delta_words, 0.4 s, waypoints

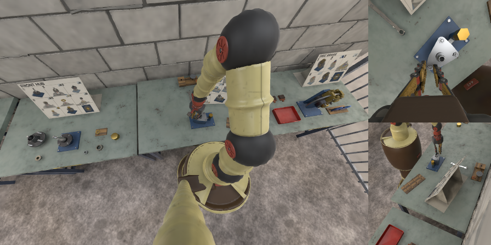R 84 832 386, 0 100 0, 81 0 -59, 20. Base. Camera 935, 0 93 38, 100 0 0

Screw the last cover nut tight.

R right 1 ccw 54 B500500500
